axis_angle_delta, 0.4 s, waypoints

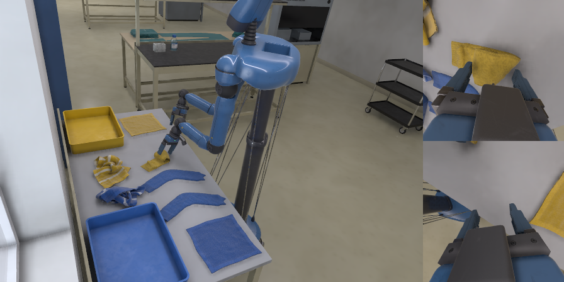R 458 -175 926, 5 42 -90, 99 -12 0, 70. L 438 94 870, 33 28 -90, -40 -83 -40, 92. Base. Camera -136 1656 2045, 15 -83 -54, -96 -24 11

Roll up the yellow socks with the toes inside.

left position: 0.3 0.6 -1.2; rotation: 0.99 0.11 0.05 0.4
base: 0.0 0.0 0.0
